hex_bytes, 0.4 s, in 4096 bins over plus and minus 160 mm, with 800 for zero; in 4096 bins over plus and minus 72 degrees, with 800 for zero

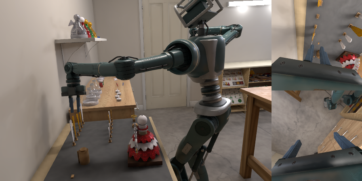R 460 170 1568, 0 100 0, -64 0 -77, 110. L -319 325 881, 2 96 -26, 100 0 10, 20. Base. Camera 1306, -1 26 96, 100 5 0

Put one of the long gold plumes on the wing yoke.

80080080080080080000091D72E8808037AF7FBCFC800800800
